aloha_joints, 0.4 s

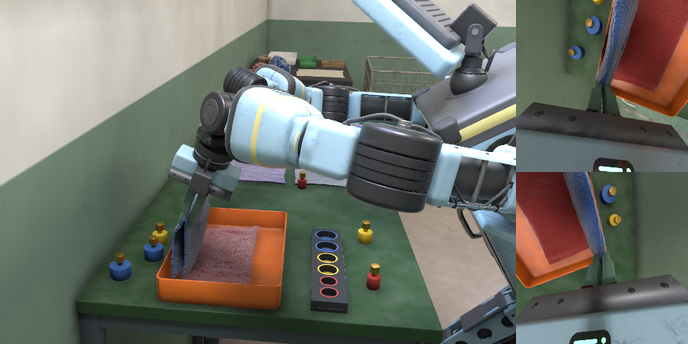R joints 122 -1 -71 61 65 -90 143, 654 47 145, 36 10 -93, 93 7 37, 4. L joints 143 45 -106 90 -88 73 -41, 636 265 144, 36 -4 -93, -93 -7 -36, 4. Torso joints 336. Base. Camera 391 1072 530, 14 -93 -33, -99 -16 2
[2.497, 0.779, -1.844, 1.576, -1.540, 1.266, -0.713, 0.04, 2.124, -0.015, -1.239, 1.069, 1.136, -1.577, 2.501, 0.04, 0.336, 0.000, 0.000, 0.000]

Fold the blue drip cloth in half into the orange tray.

[2.474, 0.811, -1.859, 1.648, -1.603, 1.219, -0.661, 0.00, 2.082, 0.016, -1.255, 1.153, 1.098, -1.557, 2.549, 0.00, 0.336, 0.000, 0.000, 0.000]
